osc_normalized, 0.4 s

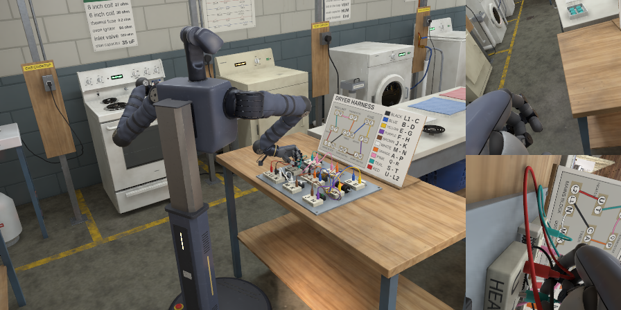R 465 -241 46, -7 -89 -46, 99 -11 5, 0, tips 14 35 106, 19 55 108, 7 45 63, -10 43 56, -22 42 51. L 319 432 273, -6 -34 -94, -99 17 0, 14, tips 17 -26 106, 17 -68 107, 6 -43 74, -10 -40 66, -21 -39 59. Base. Camera -1168 -1051 865, 74 55 -38, 57 -82 -8

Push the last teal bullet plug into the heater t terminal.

[-0.026, 0.031, -0.004, 0.000, 0.000, 0.000, 1.00, 0.005, 0.025, -0.025, 0.008, -0.025, -0.024, 0.000, 0.000, 0.000, 0.000, 0.000, 0.000, 0.000, 0.000, 0.000, 0.000, 0.000, 0.000, 0.000, 0.000, 0.000, 0.70, 0.000, 0.000, 0.000, 0.000, 0.000, 0.000, 0.000, 0.000, 0.000, 0.000, 0.000, 0.000, 0.000, 0.000, 0.000, 0.000, 0.000, 0.000]
